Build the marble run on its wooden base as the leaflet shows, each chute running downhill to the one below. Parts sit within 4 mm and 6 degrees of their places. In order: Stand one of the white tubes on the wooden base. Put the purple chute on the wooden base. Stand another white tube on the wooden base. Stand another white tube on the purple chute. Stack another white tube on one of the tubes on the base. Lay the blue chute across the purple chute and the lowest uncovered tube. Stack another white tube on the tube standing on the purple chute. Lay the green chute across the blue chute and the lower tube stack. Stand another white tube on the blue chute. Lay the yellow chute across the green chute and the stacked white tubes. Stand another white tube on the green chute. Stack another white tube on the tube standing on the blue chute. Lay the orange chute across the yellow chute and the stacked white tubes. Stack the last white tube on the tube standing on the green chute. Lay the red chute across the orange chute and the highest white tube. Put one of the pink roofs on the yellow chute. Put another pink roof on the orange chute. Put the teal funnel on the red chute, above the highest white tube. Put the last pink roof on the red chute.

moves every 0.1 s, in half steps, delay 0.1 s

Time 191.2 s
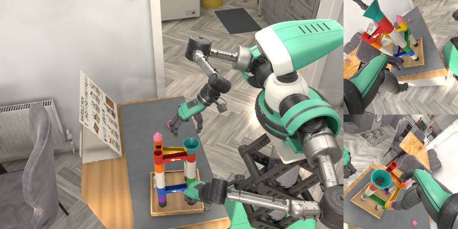C540 R504717486493600500402493480067t515505625i524586625m507588625r490540566l479539559e518681576 L513751429499600501551501414046t515484624i524423625m507423625r490460566l478461560e605704390

R484550597t500511500i500494500m500490500
R482552598501500497500t500503500i500495500m500495500e517532602
R482552598501500497500t500503500m500497500e527530605
R482552598t500501500e535532598
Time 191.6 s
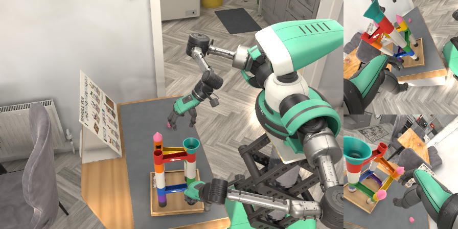C540 R500727506495600500402495480049t515514625i524578625m507578625r490540566l479539559e521688597 L513750429499600501551501414046t515484624i524423625m507423625r490460566l478461560e605704390

R482552598501502497500t501510499i499495500m500494499r500500498l500500499e542534595
R484554597t500501500i500499500m500499500r499500500l501500500e552534598
R483554595499500496500i500501500m500501500r500500501e561532593
R483556595r500500501l500500501e569528586
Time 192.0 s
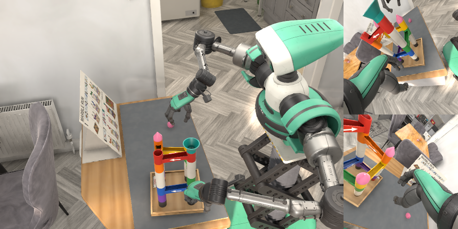C540 R497738525496600500402496480043t515518624i524576625m507576625r490540566l479539559e531695617 L513751429499600501551501414046t515484624i524423625m507423625r490460566l478461560e605704390

R481556596501500497500i500501500
R484554597
R484556597
R483556595499500498500
